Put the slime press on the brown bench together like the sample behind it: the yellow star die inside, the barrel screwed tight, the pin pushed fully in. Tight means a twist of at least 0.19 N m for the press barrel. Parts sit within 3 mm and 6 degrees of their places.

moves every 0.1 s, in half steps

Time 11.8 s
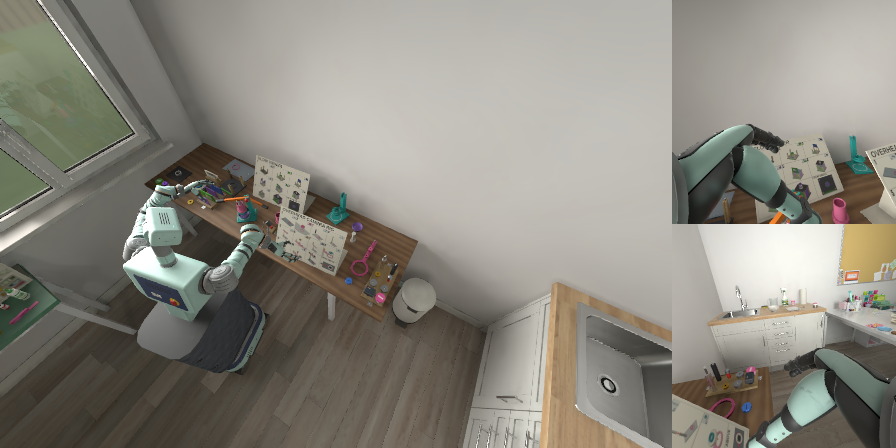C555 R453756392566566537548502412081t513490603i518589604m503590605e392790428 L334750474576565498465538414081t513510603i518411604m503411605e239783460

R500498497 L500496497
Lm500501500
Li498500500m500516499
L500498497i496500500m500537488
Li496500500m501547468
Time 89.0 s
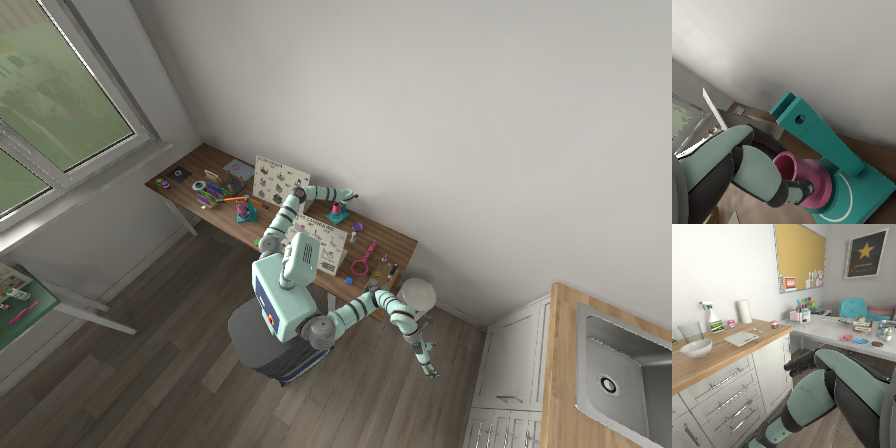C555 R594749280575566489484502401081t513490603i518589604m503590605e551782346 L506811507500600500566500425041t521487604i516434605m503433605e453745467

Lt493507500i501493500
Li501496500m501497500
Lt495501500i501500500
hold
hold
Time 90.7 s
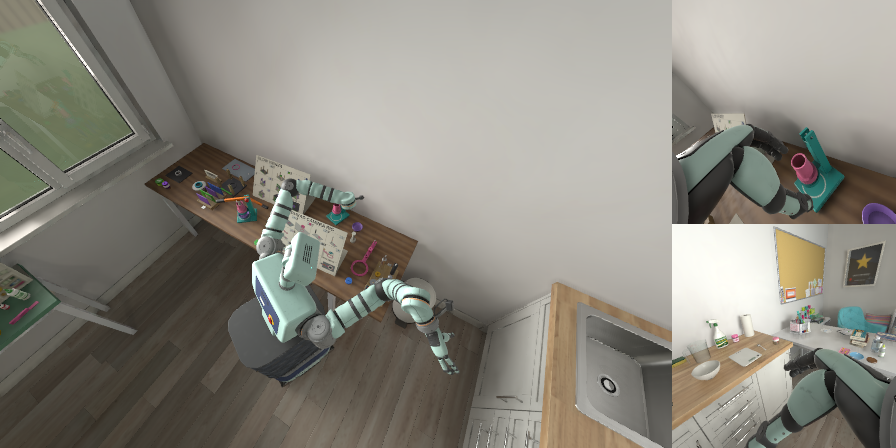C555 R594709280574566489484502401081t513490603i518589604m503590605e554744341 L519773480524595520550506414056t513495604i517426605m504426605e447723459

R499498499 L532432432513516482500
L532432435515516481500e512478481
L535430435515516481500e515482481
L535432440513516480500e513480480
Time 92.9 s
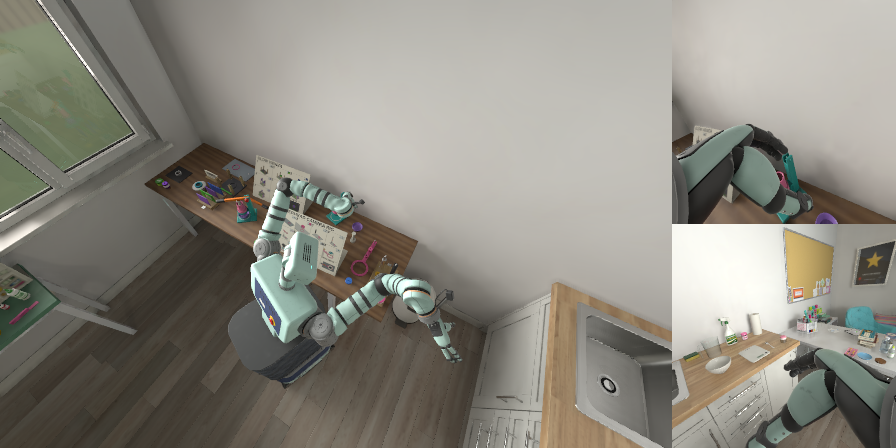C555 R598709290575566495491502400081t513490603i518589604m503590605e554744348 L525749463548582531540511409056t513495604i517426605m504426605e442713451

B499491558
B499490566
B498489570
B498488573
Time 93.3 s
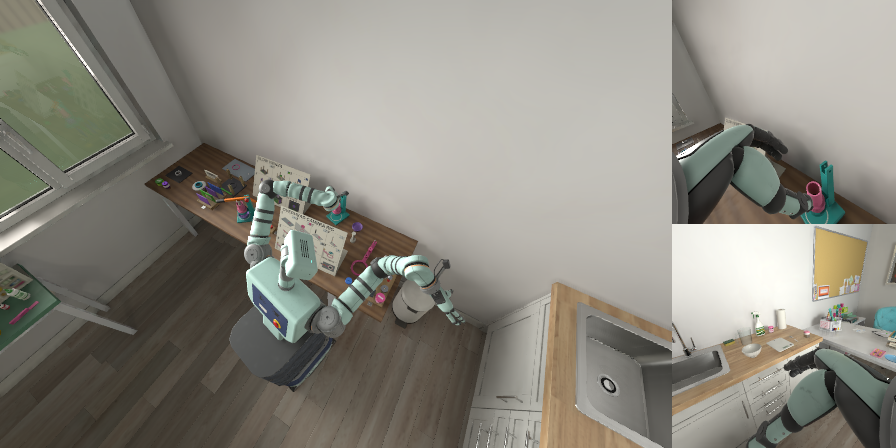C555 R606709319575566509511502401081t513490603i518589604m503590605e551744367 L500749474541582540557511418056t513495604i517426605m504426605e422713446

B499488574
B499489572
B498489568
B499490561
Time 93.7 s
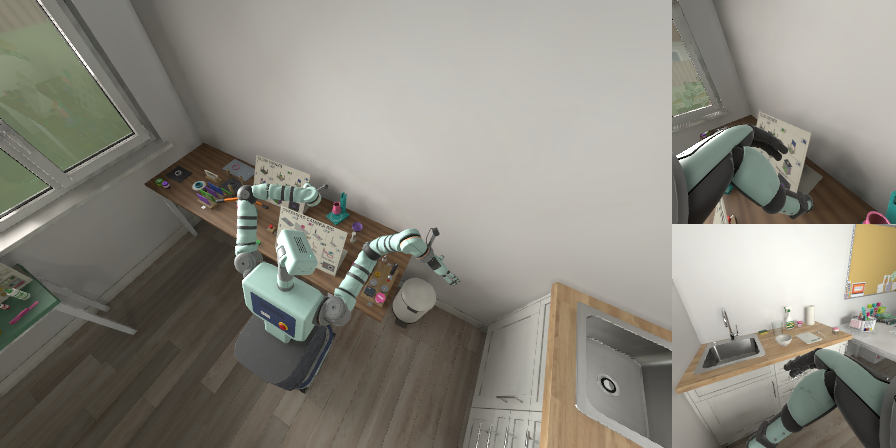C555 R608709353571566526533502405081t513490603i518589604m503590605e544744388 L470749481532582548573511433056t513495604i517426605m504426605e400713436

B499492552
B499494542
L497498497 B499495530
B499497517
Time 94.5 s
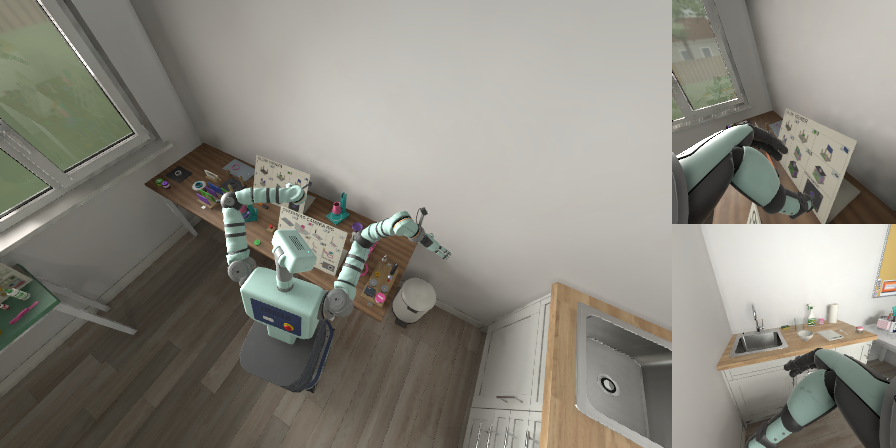C555 R605709375566566536546502411081t513490603i518589604m503590605e536744400 L450749481524582552582511445056t513495604i517426605m504426605e387713426

B500499505
B500499507
B500499508
B500498509
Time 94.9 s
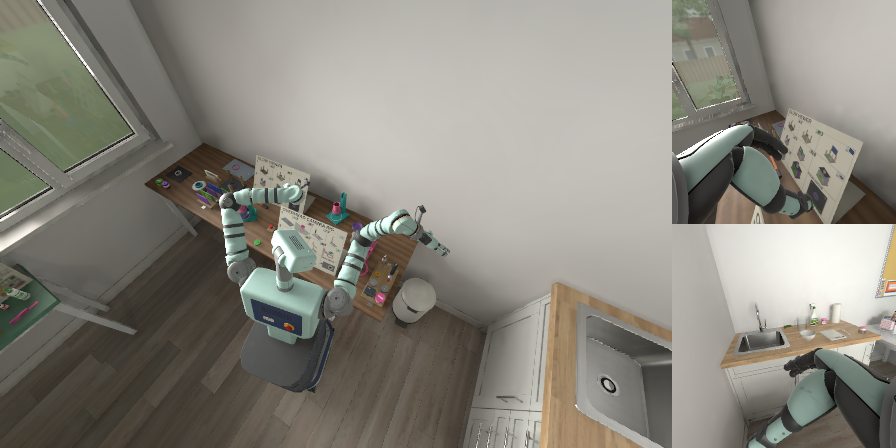C555 R604709378566566537548502412081t513490603i518589604m503590605e535744402 L447749481523582553584511446056t513495604i517426605m504426605e385713425

B500498511
R500498497 B500498513
B499498513
B499498514
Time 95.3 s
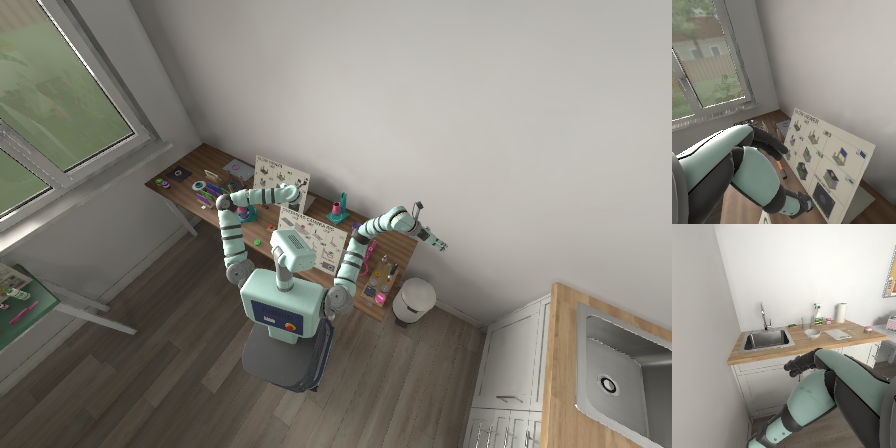C555 R603709384564566540551502414081t513490603i518589604m503590605e533744405 L442749481521582554586511449056t513495604i517426605m504426605e383713422

B500498515
B500498515
B499497516
B499497517
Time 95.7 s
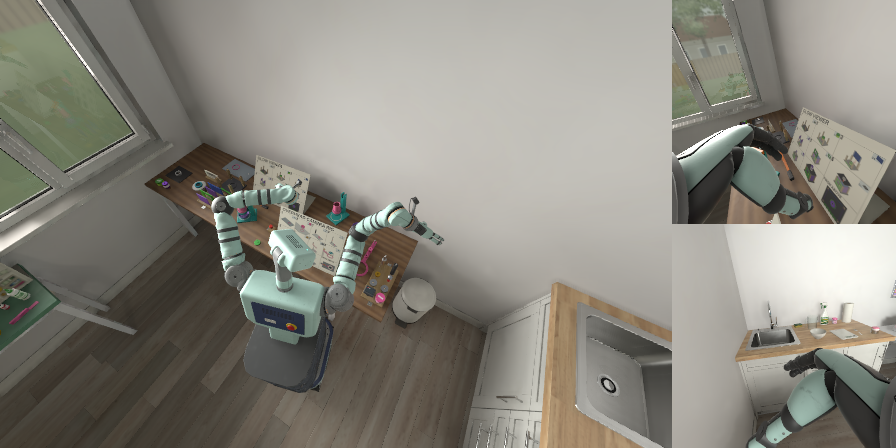C555 R601709391562566543555502417081t513490603i518589604m503590605e530744408 L436749480519582554588511454056t513495604i517426605m504426605e379713419

B500497517
B500497517
B499498517
B499498517
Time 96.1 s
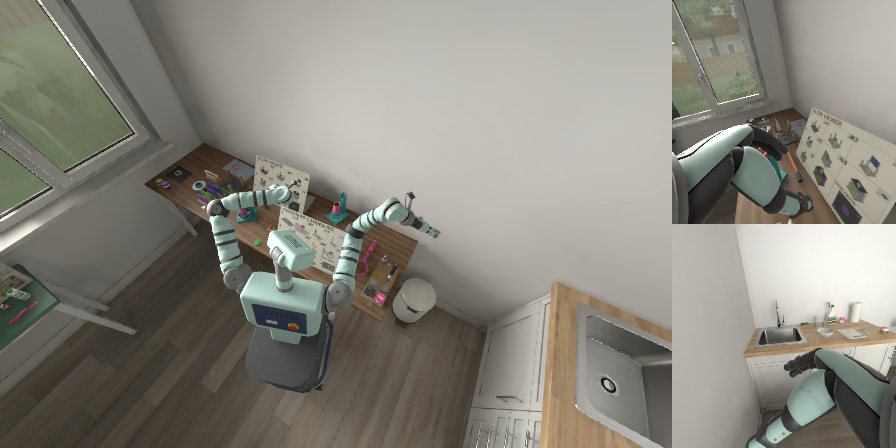C555 R599709398560566546560502420081t513490603i518589604m503590605e527744412 L429749479516582555590511458056t513495604i517426605m504426605e375713414

B500497517
B500497517
B500497516
B499498516
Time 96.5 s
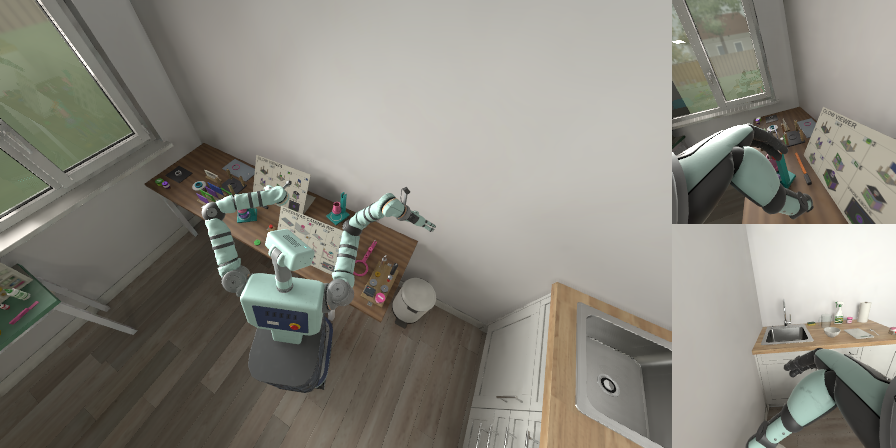C555 R595709405557566549564502423081t513490603i518589604m503590605e523744416 L422749477513582556592511463056t513495604i517426605m504426605e372713410

B499498515
B500498514
B500498513
B500498512
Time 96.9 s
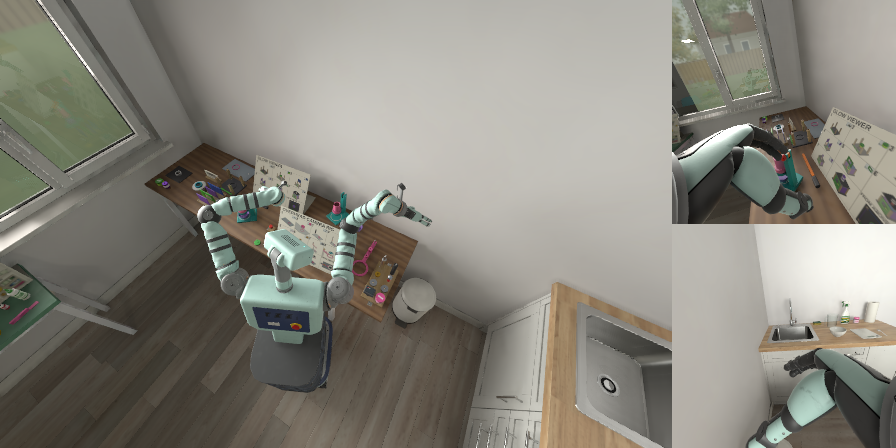C555 R592708411555566552567502426081t513490603i518589604m503590605e520744419 L416749475510582557594511467056t513495604i517426605m504426605e369713406

B500498511
B499498510
B499499509
B500499507
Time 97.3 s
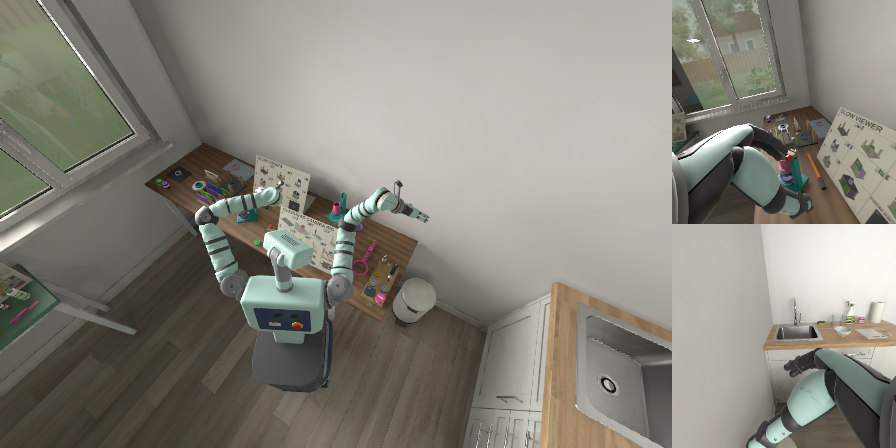C555 R590709416554566553569502428081t513490603i518589604m503590605e517744421 L412749474508582557595511470056t513495604i517426605m504426605e367713403

B500499506
B500499504
B500499503
hold
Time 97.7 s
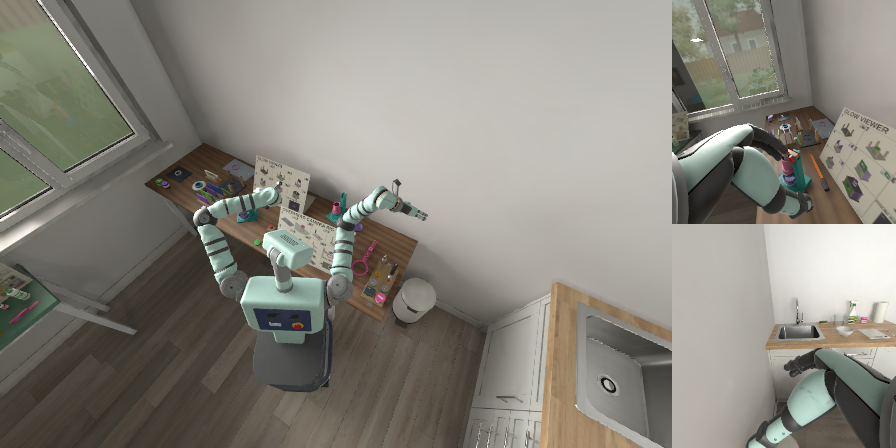C555 R589709418553566554570502429081t513490603i518589604m503590605e516744422 L410749473508582557595511472056t513495604i517426605m504426605e366713402

hold
hold
hold
hold
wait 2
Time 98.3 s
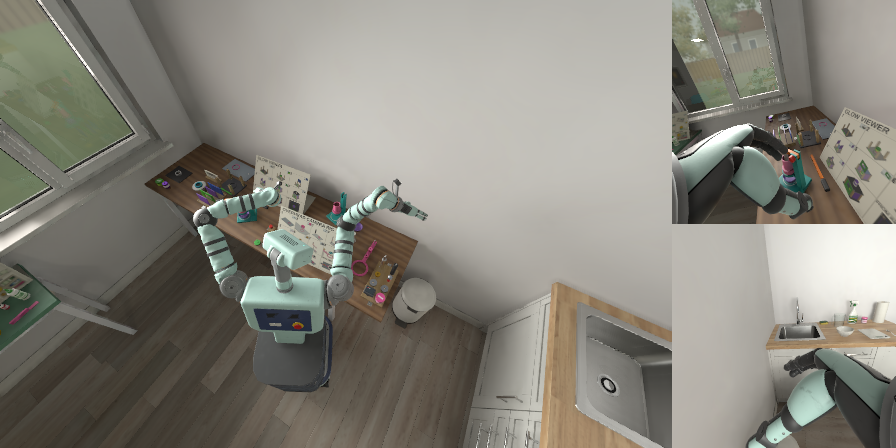C555 R589709418553566554570502429081t513490603i518589604m503590605e516744422 L410749473507582557595511472056t513495604i517426605m504426605e366713402

hold
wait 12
B498501500
B489506500
B476513500
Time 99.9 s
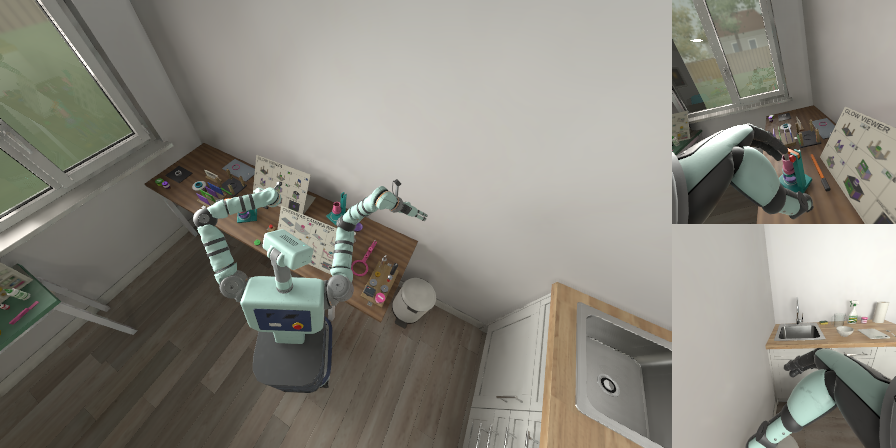C555 R589710417552566554570502429081t513490603i518589604m503590605e515744420 L410749473507582557595511472056t513495604i517426605m504426605e365713400

B465519500
B459522501
B460522501
B467518501
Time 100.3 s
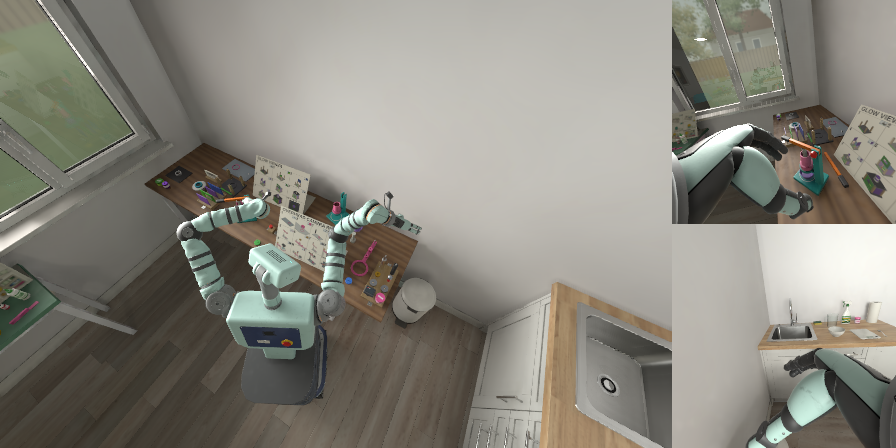C555 R578707397553565555571502429081t513490603i518589604m503590605e506744403 L398748453508581558595511472056t513495604i517426605m504426605e355713383

B480510500
B493503503
B499499514
B499496530
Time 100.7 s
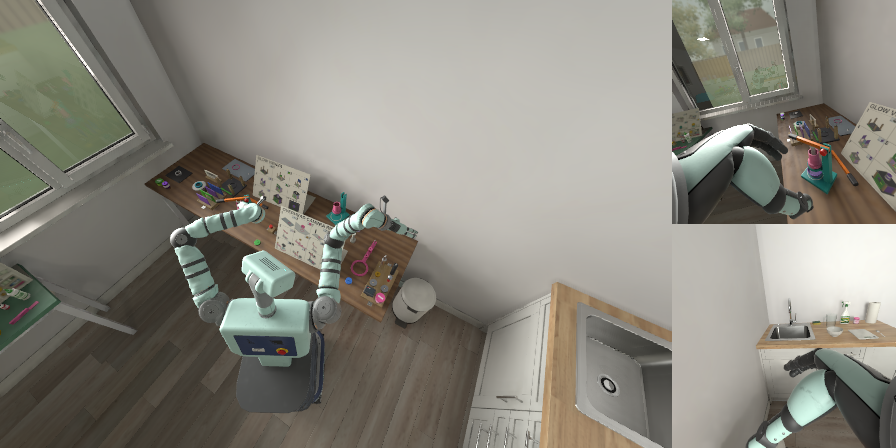C555 R575709398551566555572502431081t513490603i518589604m503590605e501745400 L394749450506582557596511474056t513495604i517426605m504426605e352714377

B497495546
B496495557
B495494563
B495493566
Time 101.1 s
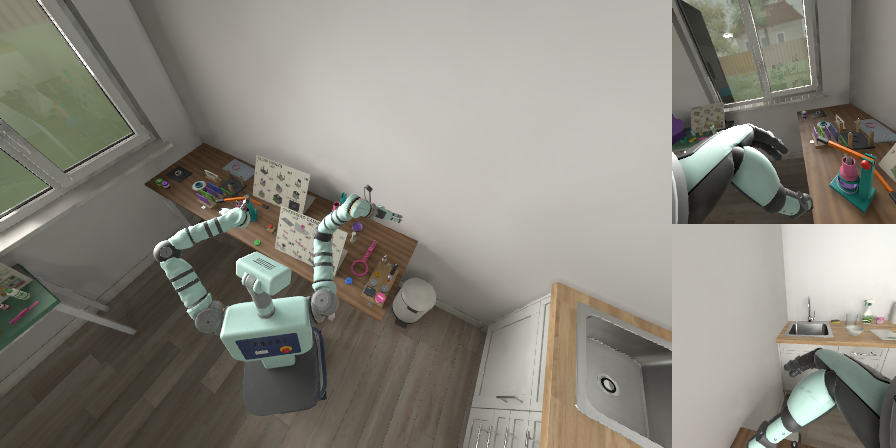C555 R558708416542565563582502443081t513490603i518589604m503590605e486744407 L371748437497582558599511490056t513495604i517426605m504426605e342713360

B496493564
B496494556
B497496544
B498497530
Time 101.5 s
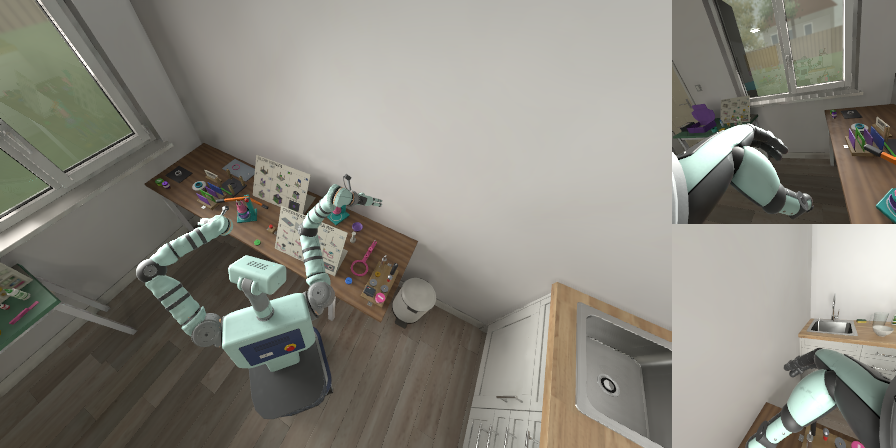C555 R539709434530566569591502458081t513490603i518589604m503590605e470744412 L352749423487582556599511507056t513495604i517426605m504426605e336713341

B499498514
B505494503
B514484499
B523472499
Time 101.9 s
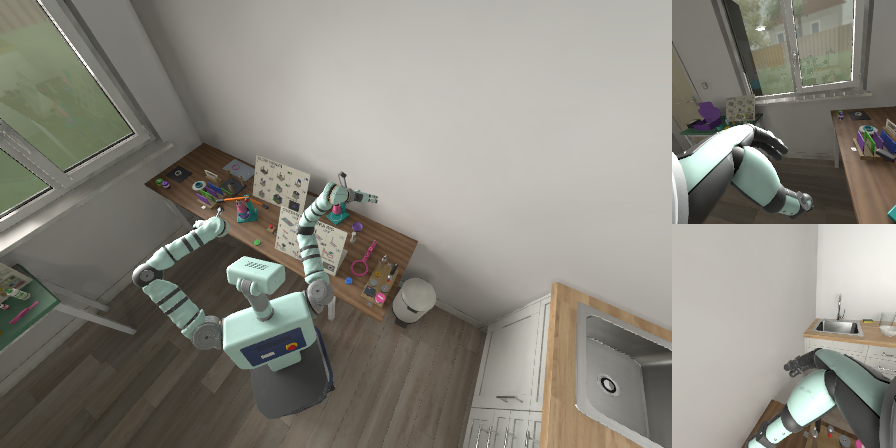C555 R537707438529565570592502461081t513490603i518589604m503590605e469745416 L350748422486581556599511509056t513495604i517426605m504426605e337713342

B530464499
B532462499
B530465500
B524472500
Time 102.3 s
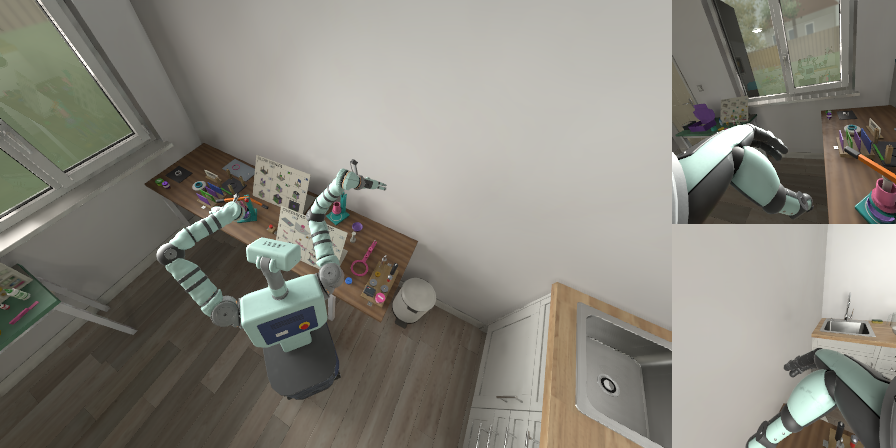C555 R550710460529566569592502461081t513490603i518589604m503590605e479745434 L362749444485582555599512509056t513495604i517426605m504426605e347713360

B514484500
hold
hold
hold
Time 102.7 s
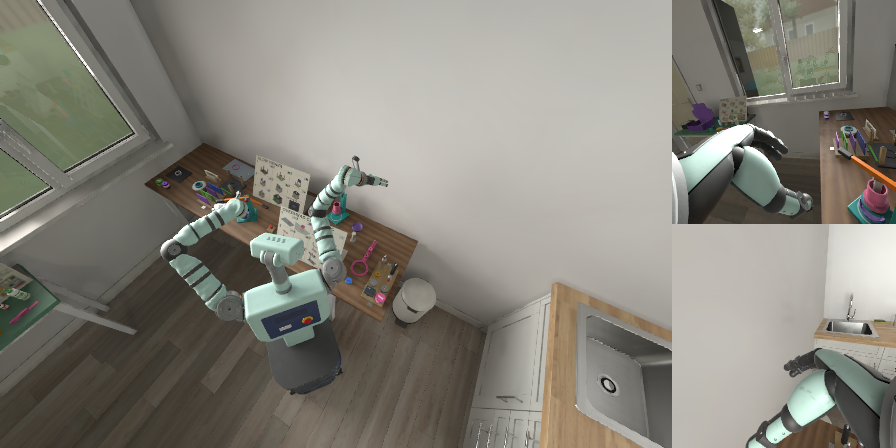C555 R550708461529565570592502461081t513490603i518589604m503590605e482744439 L363748446486581556599511509056t513495604i517426605m504426605e349713364

hold
hold
hold
hold
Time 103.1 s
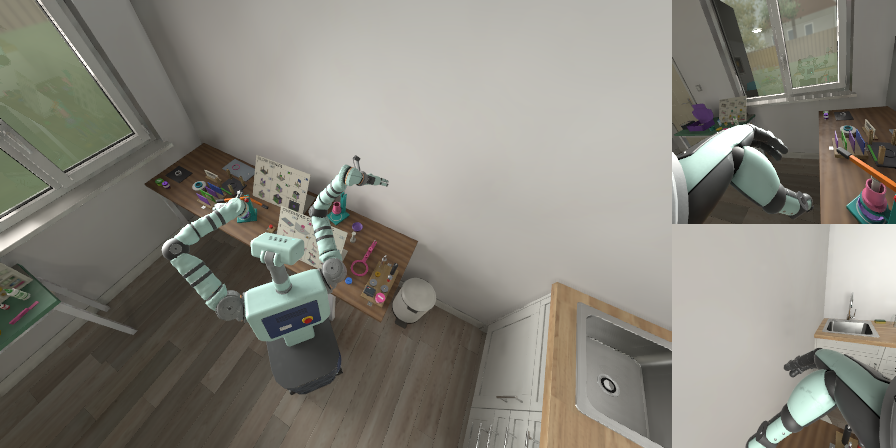C555 R551709462529566570592502461081t513490603i518589604m503590605e482744439 L364749447486582556599511509056t513495604i517426605m504426605e350713364

hold
hold
hold
R501494496
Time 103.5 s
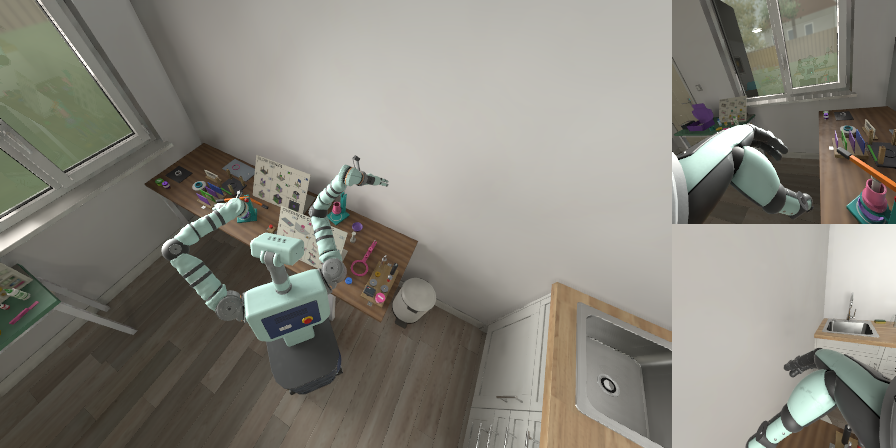C555 R551709462529566570592502461081t513490603i518589604m503590605e482744439 L364749447486582556599511509056t513495604i517426605m504426605e350713364

R510488495506504497500
R528474496514508491500
R548456495522514482500e530500508
R566436487530520476500e542504511
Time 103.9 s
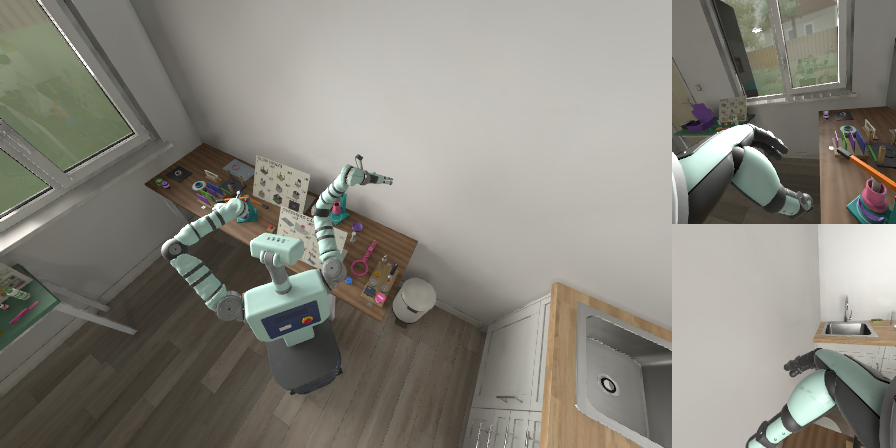C555 R557703462538557573589499455081t513490603i518589604m503590605e486744440 L364749447486582556599511509056t513495604i517426605m504426605e350713364

R578414476538524467500e557502511
R587396463545528457500e569504511
R589376446548530447500e580504507
R579362428549532437500e594510504
